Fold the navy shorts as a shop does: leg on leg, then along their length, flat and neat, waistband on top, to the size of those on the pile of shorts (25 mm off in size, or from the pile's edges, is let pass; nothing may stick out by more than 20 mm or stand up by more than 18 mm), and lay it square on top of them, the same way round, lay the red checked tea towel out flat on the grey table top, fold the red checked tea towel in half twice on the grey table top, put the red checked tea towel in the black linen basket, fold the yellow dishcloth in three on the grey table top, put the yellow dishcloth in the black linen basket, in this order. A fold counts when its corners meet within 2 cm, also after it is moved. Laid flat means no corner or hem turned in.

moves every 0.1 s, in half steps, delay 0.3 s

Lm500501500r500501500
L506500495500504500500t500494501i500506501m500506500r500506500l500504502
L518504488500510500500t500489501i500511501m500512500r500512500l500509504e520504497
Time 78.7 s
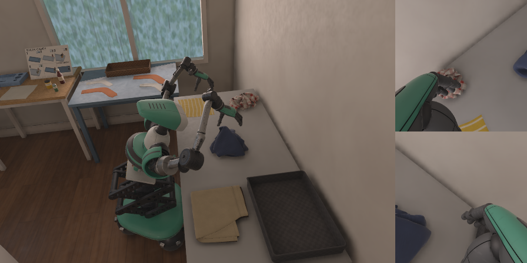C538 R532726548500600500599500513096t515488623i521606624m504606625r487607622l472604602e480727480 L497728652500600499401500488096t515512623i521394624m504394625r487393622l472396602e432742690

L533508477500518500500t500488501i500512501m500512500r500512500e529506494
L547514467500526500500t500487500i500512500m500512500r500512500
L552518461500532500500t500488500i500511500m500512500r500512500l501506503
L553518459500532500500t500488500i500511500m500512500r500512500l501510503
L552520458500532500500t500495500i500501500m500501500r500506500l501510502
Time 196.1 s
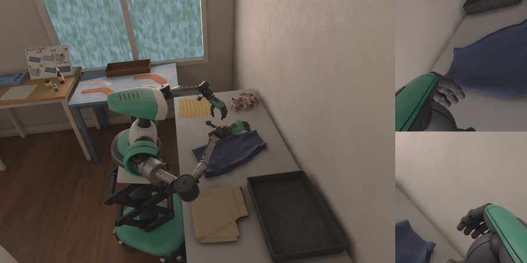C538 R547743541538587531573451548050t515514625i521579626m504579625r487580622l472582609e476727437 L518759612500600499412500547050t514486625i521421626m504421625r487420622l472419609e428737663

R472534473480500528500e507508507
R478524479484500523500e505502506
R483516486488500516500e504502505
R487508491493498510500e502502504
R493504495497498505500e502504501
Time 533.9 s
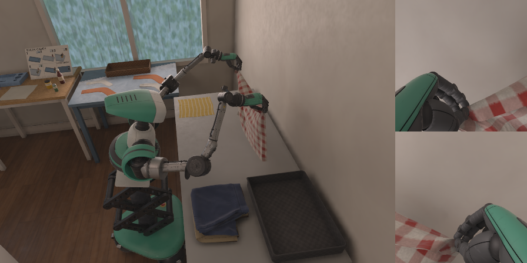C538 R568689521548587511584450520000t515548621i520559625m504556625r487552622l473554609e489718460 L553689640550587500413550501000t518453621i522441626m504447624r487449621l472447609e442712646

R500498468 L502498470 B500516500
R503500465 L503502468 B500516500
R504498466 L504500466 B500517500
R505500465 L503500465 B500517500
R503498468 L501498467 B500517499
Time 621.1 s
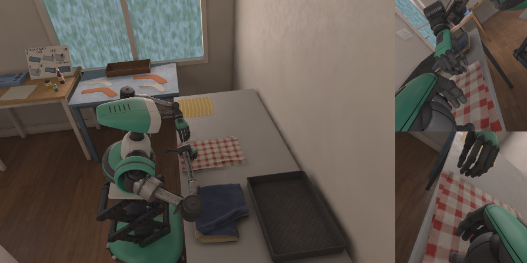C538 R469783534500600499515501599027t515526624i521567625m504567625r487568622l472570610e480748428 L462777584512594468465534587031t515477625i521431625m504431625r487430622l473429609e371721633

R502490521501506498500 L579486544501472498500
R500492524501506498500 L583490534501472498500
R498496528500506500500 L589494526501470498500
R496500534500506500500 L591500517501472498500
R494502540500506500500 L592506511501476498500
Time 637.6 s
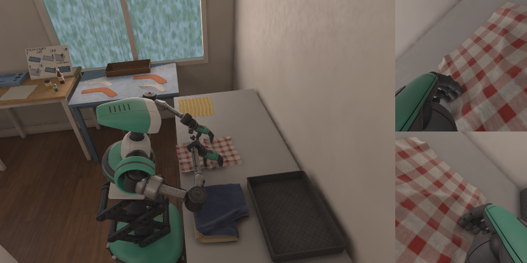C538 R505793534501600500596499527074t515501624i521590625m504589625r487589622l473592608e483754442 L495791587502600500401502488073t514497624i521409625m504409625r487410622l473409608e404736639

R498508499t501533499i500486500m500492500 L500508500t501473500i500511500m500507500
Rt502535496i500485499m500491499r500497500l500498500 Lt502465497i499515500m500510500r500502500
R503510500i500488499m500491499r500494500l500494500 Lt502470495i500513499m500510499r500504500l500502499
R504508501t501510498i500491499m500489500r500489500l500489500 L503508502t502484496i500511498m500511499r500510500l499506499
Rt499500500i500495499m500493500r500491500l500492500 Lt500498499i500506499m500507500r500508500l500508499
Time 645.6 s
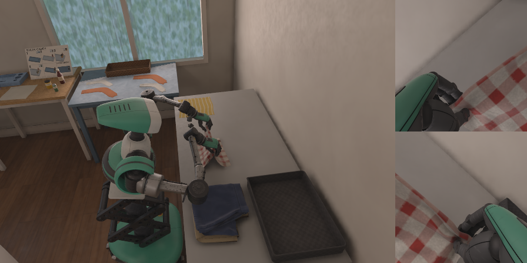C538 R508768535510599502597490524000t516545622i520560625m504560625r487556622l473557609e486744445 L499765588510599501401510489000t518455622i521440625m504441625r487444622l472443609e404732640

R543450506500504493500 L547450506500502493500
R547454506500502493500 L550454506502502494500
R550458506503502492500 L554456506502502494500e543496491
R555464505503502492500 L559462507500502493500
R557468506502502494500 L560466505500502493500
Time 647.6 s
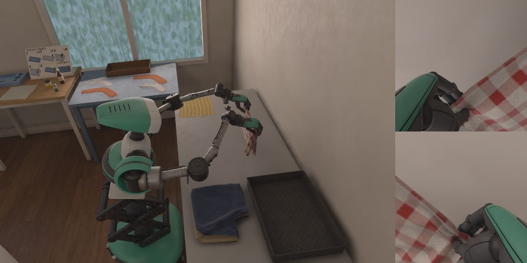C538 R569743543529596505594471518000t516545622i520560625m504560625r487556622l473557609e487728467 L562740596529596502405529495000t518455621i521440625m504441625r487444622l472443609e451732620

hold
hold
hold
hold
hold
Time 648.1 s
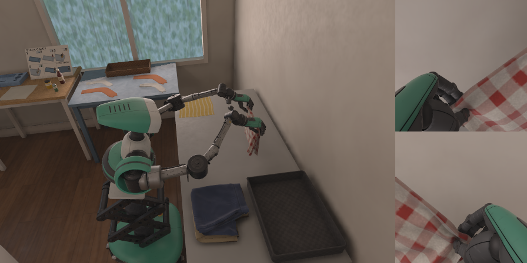C538 R571743543530595505594469518000t516545622i520560625m504560625r487556622l473557609e487727468 L564739597531595502405531494000t518455621i521440625m504441625r487444622l472443609e451732619

hold
hold
hold
hold
hold
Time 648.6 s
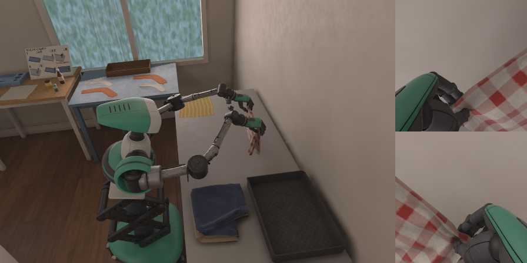C538 R571743543530595505594469518000t516545622i520560625m504560625r487556622l473557609e487728468 L564739597531595502405531494000t518455621i521440625m504441625r487444622l472443609e451732619

hold
hold
hold
hold
hold
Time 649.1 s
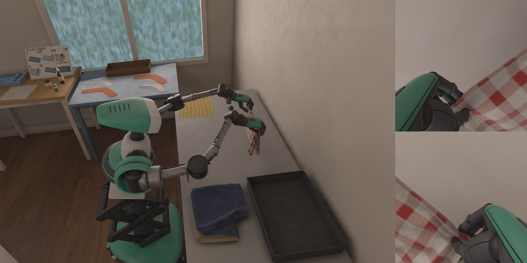C538 R571743543530595505594469518000t516545622i520560625m504560625r487556622l473557609e487728468 L564740597531595502405531494000t518455621i521440625m504441625r487444622l472443609e451732619

hold
hold
hold
hold
hold
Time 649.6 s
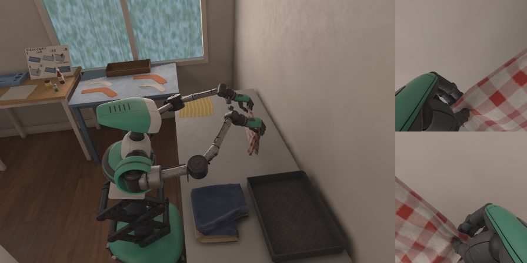C538 R571743543530595505594469518000t516545622i520560625m504560625r487556622l473557609e487728468 L564740597531595502405531494000t518455621i521440625m504441625r487444622l472443609e451732619

hold
hold
hold
hold
hold
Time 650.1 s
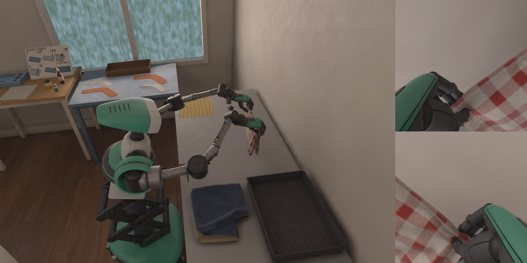C538 R571743543530595505594469518000t516545622i520560625m504560625r487556622l473557609e487728468 L564740597531595502405531494000t518455621i521440625m504441625r487444622l472443609e451732619

hold
R509500501 L507500500
R520502502 L519502501
R532506503500498500500 L532508503
R538510505501498498500 L538514505
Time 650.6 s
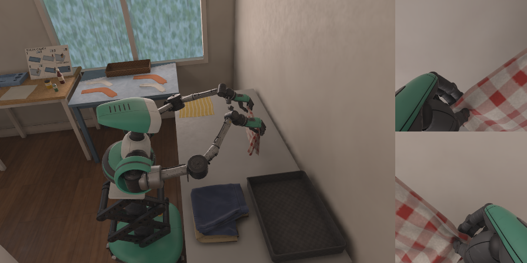C538 R571743543530595505594469518000t516545622i520560625m504560625r487556622l473557609e487728468 L564740597531595502405531494000t518455621i521440625m504441625r487444622l472443609e451732619

R528520502 L528520502501500498500
R509526501 L507524500
R484524498500500497500 L482524497
R463518496501500496500 L463520496501500496500
R453520494e508520447 L455518495
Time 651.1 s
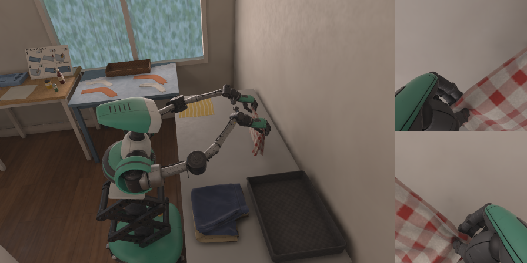C538 R579747544530595506593469519000t516545622i520560625m504560625r487556622l473557609e486728474 L572743597531595502405531495000t518455621i521440625m504441625r487444622l472443609e456733615

R453518494501500498500 L453518494500500497500
R453518494501500498500 L453516494
R455516495500500497500 L455516495500500497500e461504531
R455516495 L455516495
R455516495501500498500 L455516495500500497500
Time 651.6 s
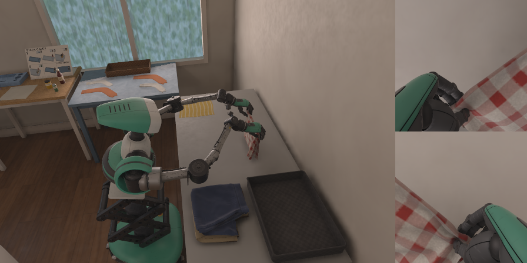C538 R569752543533594507592466518000t516545622i520560625m504560625r487556622l473557609e488734462 L562749596534594502406534495000t518455621i521440625m504441625r487444622l472443609e446738623

R455520495501500498500 L455518495
R457522494500498497500 L457522494500502497500
R460524494500498497500 L459524496500502497500
R462528495500500497500e498514479 L459526496500500497500
R462530495e497512480 L462530495500500497500
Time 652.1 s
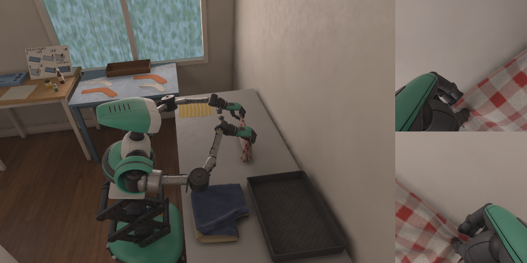C538 R557757541536593507591463518000t516545622i520560625m504560625r487556622l473557609e488739454 L551753595536593502407536494000t518455621i521440625m504441625r487444622l472443609e435740630

R463532496501500498500e495516482 L463532496500500497500
R465532497501500498500 L466532496500500497500
R468534497500500497500 L466534496
R475528497500500497500 L473528496501500498500
R482522497 L482520497
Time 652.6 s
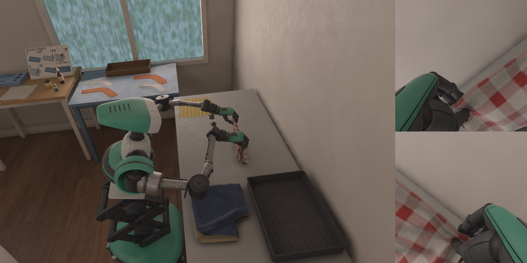C538 R548763540538592508590461518000t516545622i520560625m504560625r487556622l473557609e487742449 L542760594539592502408539495000t518455621i521440625m504441625r487444622l472443609e427741634

L491510499
hold
R500498500
hold
hold
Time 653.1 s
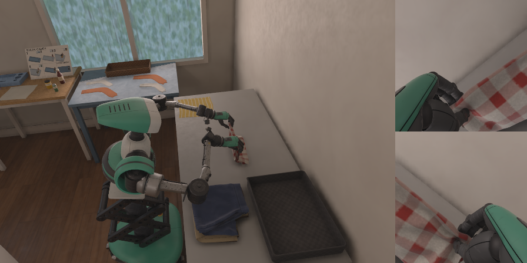C538 R543770539540591508589459518000t516545622i520560625m504560625r487556622l473557609e486746447 L536767593541591503409541495000t518455621i521440625m504441625r487444622l472443609e422742636

R494506498501500498500 L494506498498500499500
R485514497 L487514498500502497500
R477524498501500496500 L480522498501502496500
R471528496 L475528497499500494500
R468532497501500496500e495514489 L471532496
R468530497501500496500e497512490 L471532496501500496500
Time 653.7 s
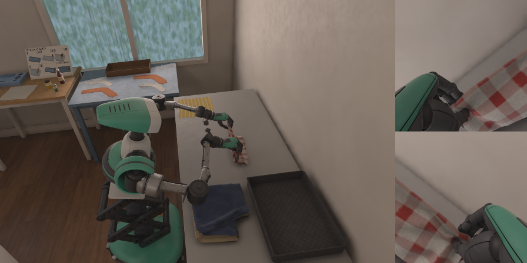C538 R541772539541591509589458518000t516545622i520560625m504560625r487556622l473557609e486747446 L534769593542591502409542495000t518455621i521440625m504441625r487444622l472443609e420742636

R466530496501500496500e496516492 L471530496501500496500
R466530496501502496500e493518493 L471532496499500494500
R466528496501502496500 L469532495499500494500
R465528497500500493500 L466532496500500493500
R463530496500500493500 L467532499500500493500
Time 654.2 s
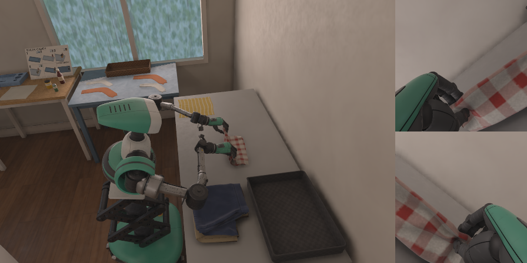C538 R532780538545589509587454518000t516545622i520560625m504560625r487556622l473557609e484752444 L527777592546589502411546495000t518455621i521440625m504441625r487444622l472443609e413742638

R465526495501500491500 L468528497500500493500
R472520495502500494500 L473524496500500493500
R480514498501500496500 L481518496
R488508499
L497502500
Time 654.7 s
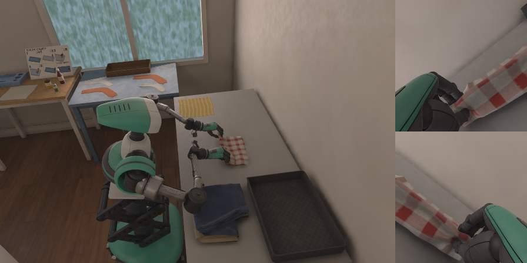C538 R523787537551585510584448516000t516545622i520560625m504560625r487556622l473557609e482758442 L518786591552585503415552495000t518455621i521440625m504441625r487444622l472443609e405741639

hold
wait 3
Rt502517492i500486495m501495498r500501500l499502500 Lt500484492i499513495m501505497r500499500l500498500
Rt500501498i500496498m500502499r500507500l499507500 Lt499499498i499503498m500498499r500493500l499492500
Rt499483502i501508500m500510500r500513500l498514500 Lt498517502i500492500m500490500r500490499l500487500
Rt499477502i500512500m500512500r501510499l500511500 L498498499t497523503i500488500m500488501r500486499l499486500
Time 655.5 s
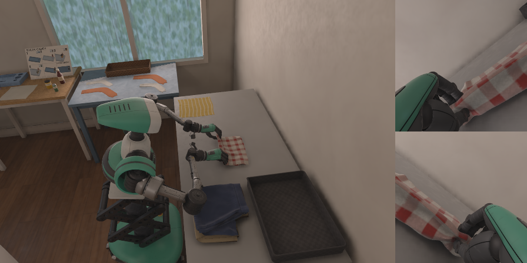C538 R521789537552585510583447516000t516545622i520560625m504560625r487556622l473557609e482758442 L517787590553585503415553495000t518455621i521440625m504441625r487444622l472443609e404740639

Rt499477503i500513501m500510501r501509499l501509500 Lt498523503i501488501m500490501r500489500l501491500
Rt500488501i500506500m500504501r500506500l501506500 Lt499511501l501494500
Rt500497500 Li500499500
hold
hold
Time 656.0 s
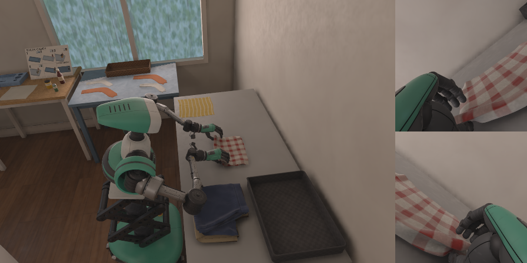C538 R521788537552585510583447516037t515521624i521573625m504573625r488571621l472573610e482758442 L517787590553585503415553495036t515479624i521427625m504428625r487428622l473426609e404740639

hold
R498498499 L499498502
hold
L498498499
R498498499 L498498499
L498498499
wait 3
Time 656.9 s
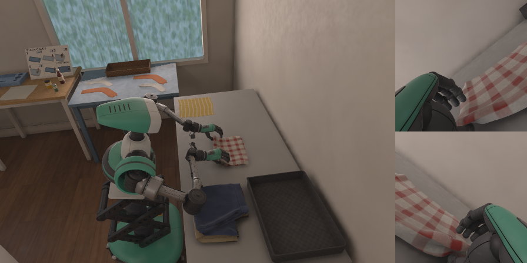C538 R521788537552585510583447516036t515521624i521572625m504572626r487573622l472575610e482758442 L517787590553585503415553495037t515479624i521428625m504427625r487428622l473425609e404740639

R490498500500500503500 L488498499499500502500
R478498499498500506500e503494500 L478498497499500504500
R465498497498498510500 L466496496500500510500
R459496496497500515500 L459496496500500514500
R457490494498500520500 L458490497499500522500
R459482496495500524500t500497500i500503500m500503499r500503500l500503500 L460484498499500526500t500503500i500497500m500497500r500496500l500497500
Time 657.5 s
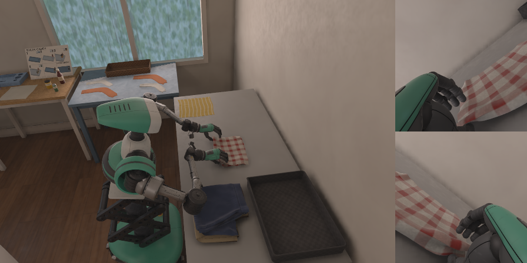C538 R517788536548587510585451517036t515521624i521572625m504572626r487573622l472575610e482758442 L512786590550587502413550495037t515479624i521428625m504427625r487428622l473425609e402738639

R469476495495500528500t500491500i500508500m500509499r500509500l500508500 L468476500499500526500t500509500i500491500m500491500r500490500l500492500
R478468497494500530500t500486500i500513500m500514500r500512500l500514500 L478468499499500529500t500514500i500486500m500486500r500487500l500486500
R492460497495500528500t500486500i500514500m500514500r500513500l501511499e512476511 L493460503499500529500t500513500i500486500m500487500r500487500l500488499
R507454497494500525500i500509500r500509500 L507456505499500529500l500493499
R517452497495500524500l500503499 L515456506499500526500l500497499
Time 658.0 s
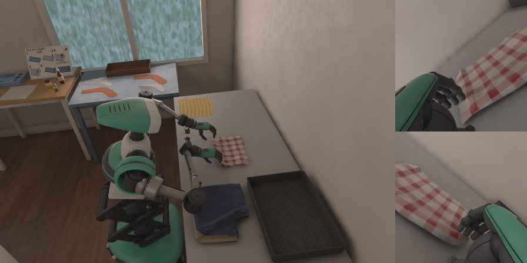C538 R507783535527596506594472519052t515513624i521580625m504581625r487581622l472584610e482757443 L502782589529596502405529494053t515487624i521419625m504419625r487419622l473416610e398732640

R521454498497500522500 L520458507498500523500
R520466497497500515500 L518468505498500516500
R516476499499500509500 L515476506500500510500
R508488499499500504500 L508488503
R503494500
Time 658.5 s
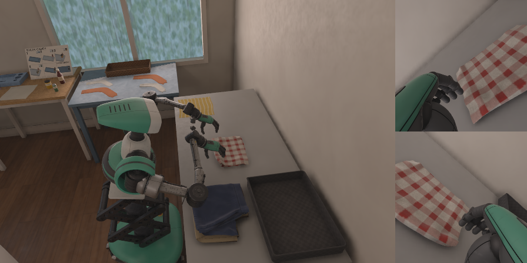C538 R510773534508600502598491519070t515504624i521589625m504590625r487590622l472591609e485752446 L505772591509600500401509494069t515495624i521411625m504411625r487411622l473410609e406736639

R500498500500500500500 L500500500500500500500
hold
R500500500
hold
hold
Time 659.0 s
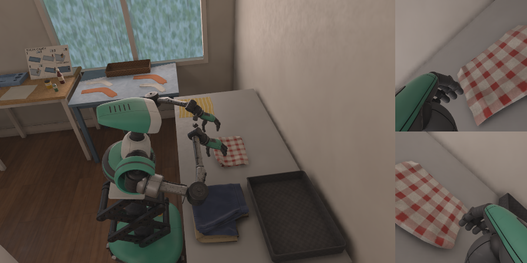C538 R511771534505600501598495520070t515504624i521589625m504590625r487590622l472592608e485750447 L506770591506600500400506494070t515495624i521410625m504411625r487411622l473411609e410737639

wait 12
R506504502t500505500i500496500m500497500r500498500l500497501 L502504497t500495500i500504500m500503500r500502500l499501500
R512512504t500510500i500491500m500491500r500492500l500492501 L507510493t500493500i500509500m500508500r500508500l499507500
R518522505500498497500t500507500i500489500m500488500r500489500l500489501 L513520492501502498500i500511500m500511500r500511500l499508500e511502498
R523526506t500505500i500495500m500495500r500496500l500496500 L516528492500502497500t500494500i500506500m500505500r500505500l500506499
R524530505t500504500i500496500m500496500r500495500l500497499 L514530490500502497500i500504500m500505500r500504500
R518534505502500497500t500500501i500499500m500500501 L511534491t500496500
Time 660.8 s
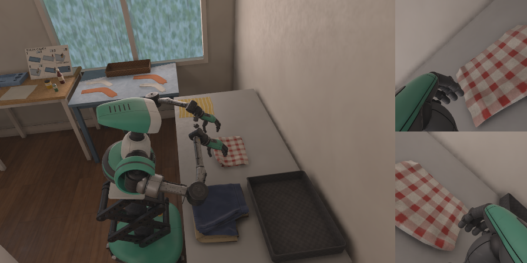C538 R513773534505600501598494520058t515511624i521583625m504584625r487585622l472585610e485751447 L507772590506600500400506495059t515490624i521417625m504416625r487416622l473417610e411738639

R513536502501498496500t500507500i500496500m500498500 L509534491500502497500t500497500i500502500m500502500
R509536501501498496500t500501500i500499500 L506536492t501488499i500507499m500503499
R504538501t500506499i500497500m500498500e496510492 L505538493501500496500t500498500i500501500m500501500
R503536500t500499500i500501500m500499500 L503538495t500501500i500499500m500499500
R503530500501500498500 L501528496
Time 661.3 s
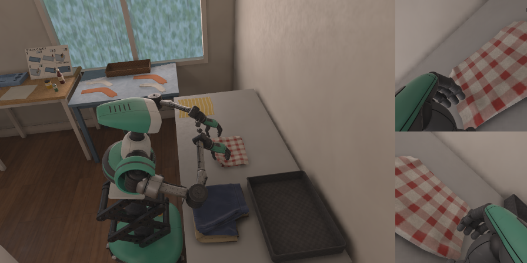C538 R518783536508600502597491521045t515517624i521576625m504578625r487578622l472580609e484755446 L511781588508600500400508496043t515482624i521424625m504423625r487421622l473420609e413740638

R500522500 L500520497m500499500
R499512502501500498500 L500510497501500498500
hold
hold
hold
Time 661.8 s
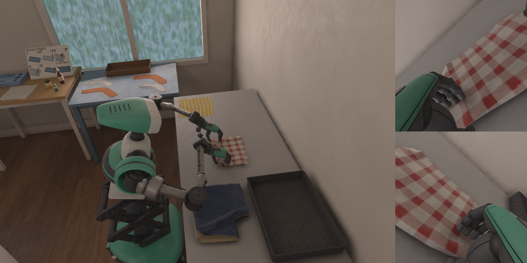C538 R519790536510599502597490521046t515516624i521577625m504577625r487578622l472580609e483757445 L511788587510599501401510496045t515483624i521423625m504422625r487422622l473420609e414743638

L500500500
R501502498 L500502500
L500504500
R500504500 L500504500
R500504500 L500504500
R500504500 L500504500
R500504500 L500504500
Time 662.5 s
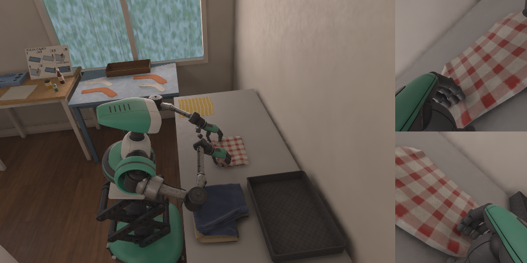C538 R519791536510599502597490521046t515516624i521577625m504577625r487578622l472580609e483757445 L512789587510599501401510496045t515483624i521423625m504422625r487422622l473420609e414743638

R500504500 L500504500
R500504500 L500504500
R500504500 L500504500
R500504500 L500504500
R500504500 L500506500
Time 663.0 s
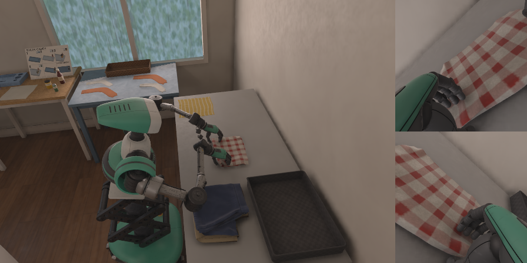C538 R519792536510599502597490521046t515516624i521577625m504577625r487578622l472580609e482758445 L512790587510599501401510496045t515483624i521423625m504422625r487422622l473420609e414743638

hold
R500504500 Lt500501501
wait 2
Rt500502500i500499500r500496500l500495500 Lt501498500r500505500l500505500
Rt500509499i500495500m500498500r500494500l500494500 L500504500t501491499i500504500m500502500r500506500l500506500
Rt501518497i500491499m500495499 Lt502483497i500508499m500505499
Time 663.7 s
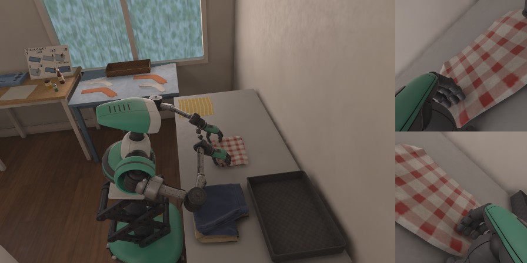C538 R519792536510599503597490521046t515517624i521577625m504577625r487578622l472580609e482758445 L512790587510599501401510496045t515483624i521423625m504422625r487422622l473420609e414743637

Rt502522495i500489498m500493499l500497500 L502504501t502479496i500511499m500506499r500503500
R500502500t501517496i500490498m500493499r500496500l500496500 Lt501484496i500510499m500507499r500504500l500503500
Rt500507498m500495499r500495500l500495500 Li500507499m500506500r500506500l500505500
R498502499t499499501i500498500m500497500r500494500l500494500 L497502500t499499500r500506500l500506500
R500502500t499494503i500500501r500495500 L500504500t499504502i500501500r500505500l500505500
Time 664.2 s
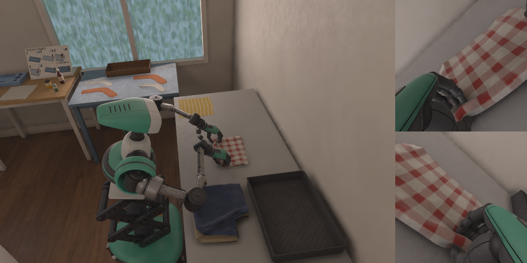C538 R519793536510599502597490521016t517538620i521566624m504570624r487571622l472573609e482758445 L512791587510599501401510496018t517464621i521433624m504428624r487429622l473427609e414743637

R502502501t499493503i500502501m500499501l501497500 Lt499506502i500499500r500504500l500504500
R502504501t499494502i500501501r500497500l501497500 Lt499505502i500499501
R500504500m500499501 L500504500t500504501i500498501l500502500
Rt500496501l500498500 Lt500503501
Rt500495501r500499500 Lt500503501m500501501r500501500
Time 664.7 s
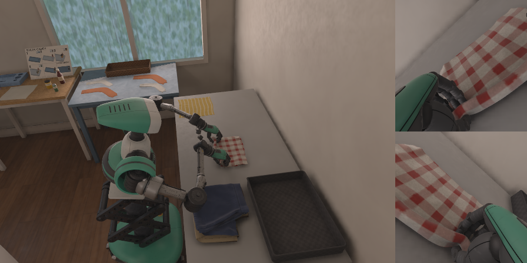C538 R519793536510599503597489521017t515534623i521565625m504567625r487563622l473566609e482759445 L512791587511599501401511496019t515467623i521435624m504432624r487436622l472434609e414743637

Rl500499500 L500506500t500504501m500500501
R500504500i500501500 Li500498500
Rt499494501i500503500m500501500r500503500l500503501 Lt500506501i500497500m500499500r500497500l500497500
Rt499492501i500504500m500502500r500507500l500507500 L500504500t500508501i500497500m500498500r500494500l500493500
Rt499491502i500504501m500503501r500508500l500508500 Li500497501r500493500l500493500
Rt499491502m500503501 Lt500508502m500498501
R498504499t499490502 Lt500508502m500498501
R498504499t500497501i500499500m500499500r500496500l500496500 Lt500502501i500501500m500499501r500504500l500504500
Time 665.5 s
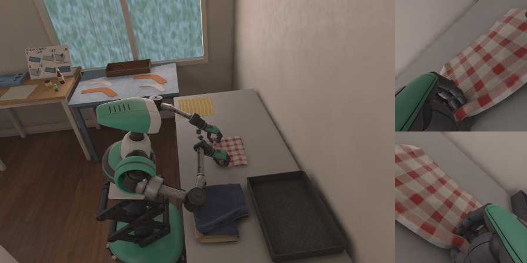C538 R519793536510599503597489521022t515531623i521568625m504568625r487567622l473569609e482759445 L512791587511599501401511496023t515470623i521432625m504432625r487433622l472431609e414744637

Rt500503500i500496499m500497499r500493500l500493500 Lt500494499i500505499m500502500r500506499l500506500
Rt501508499i500494499m500496499 Lt501488497i500508498m500504499
Rt501509498i500494499 Lt501488497r500503500
Rt501515496i500492498m500495499r500498499l500498500 Lt501484495i500509498m500506499r500502500l500502500
Rt501516494i499491497m500494498r500498500l500498500 Lt501486495i499509498m500506499r500502500
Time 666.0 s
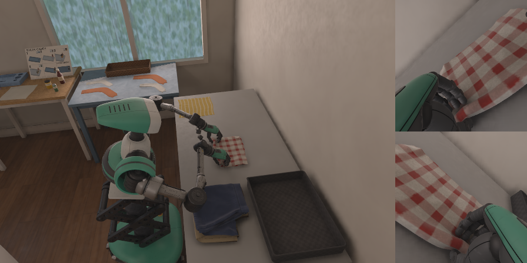C538 R519793536510599503597490521023t515530623i521567625m504568625r487565622l472567609e482759444 L512791587510599501401510496022t515469623i521433625m504431625r487434622l472433609e414744637

Rt501518492i499489496m500493498r500498500l500498500 Lt502482493i499511497m500507498r500502500l500502500
Rt501515494i500490497m500494499r500498500l500498500 Lt501483493i499511496m500507498r500503500l500503500
Rt501513495r500498500 L499506502t501487495i500510497
R500506500t501512496r500498500l500498500 L499506502499500502500t500491496r500503500l500502500
R500506500t501515493i499488496m500493498r500497500l500497500 Lt500488494i500512496m501507498l501502500
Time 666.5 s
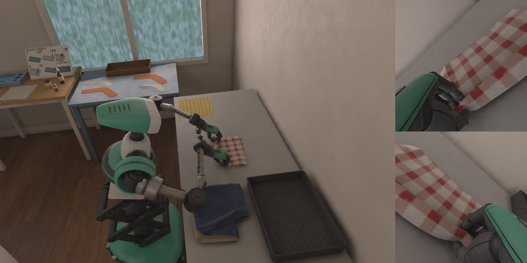C538 R519793536510599503597489521004t516543620i520561624m504563624r487562622l472563609e482759444 L512791587511599501401511496003t518456620i520439624m504436624r487437622l472436609e414744637

Rt501515493 Lt500486494r500503500
R500504500t501516493i499487496 Li500513496m501507498
Rm501493498 Lm500508498l500501500
Ri500486496m501493498r500499500l500499500 L499506502t500486493r501503499
Rt501517492i500485495m501492498 Lt500485493i499514495l500502500
Ri499485495r500498500l500498500 L499506502t500484493m501508497
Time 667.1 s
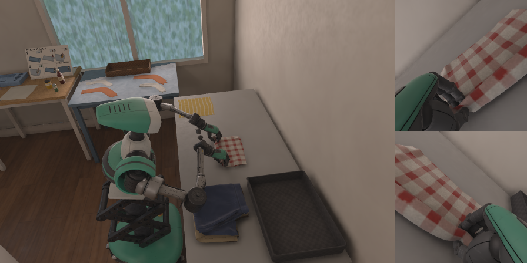C538 R519793536511599503597489521002t517544621i521561625m504561624r487558622l472560609e482759445 L512791587511599500401511496001t519454620i522440625m504438625r487441622l473440609e414743637

Rt501518491m500492497 Lr500502500
Ri499485495m500492497 Lm501508497
Rr500499500 Lt500484492i498515495m500509497r500503500l500501500
Rt501519491 L499506502
Ri499484494r500499500l500499500
Rm500492497 L499506502t500483492i500516494
Ll500501500
Lr500502499
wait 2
R500492500498500499500 L499494502500500500500
